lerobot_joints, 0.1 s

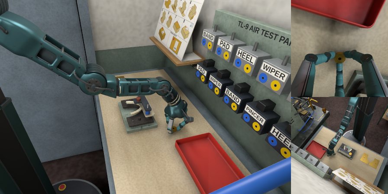R joints -20 38 45 -13 -44 -159, 615 173 28, 0 0 -100, -100 -9 0, 27, tips 0 -22 151, 20 11 151, -18 11 152. Torso joints 790. Base. Camera 519 -482 655, -5 82 -57, 100 7 1
{"j1.pos": -19.8, "j2.pos": 37.9, "j3.pos": 44.8, "j4.pos": -13.4, "j5.pos": -44.2, "j6.pos": -159.3, "grip.pos": 19, "thumb_x.pos": 0.0, "thumb_y.pos": -22.3, "thumb_z.pos": 151.2, "index_x.pos": 19.5, "index_y.pos": 11.3, "index_z.pos": 151.4, "middle_x.pos": -18.3, "middle_y.pos": 10.6, "middle_z.pos": 151.5, "t1.pos": 789.8, "forward.pos": 0.0, "left.pos": 0.0, "turn_left.pos": 0.0}

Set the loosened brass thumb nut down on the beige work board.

{"j1.pos": -19.8, "j2.pos": 37.3, "j3.pos": 47.6, "j4.pos": -13.0, "j5.pos": -46.3, "j6.pos": -159.9, "grip.pos": 20, "thumb_x.pos": 0.0, "thumb_y.pos": -24.3, "thumb_z.pos": 151.2, "index_x.pos": 19.9, "index_y.pos": 11.4, "index_z.pos": 151.0, "middle_x.pos": -19.7, "middle_y.pos": 11.5, "middle_z.pos": 151.5, "t1.pos": 789.8, "forward.pos": 0.1, "left.pos": 0.0, "turn_left.pos": 0.0}
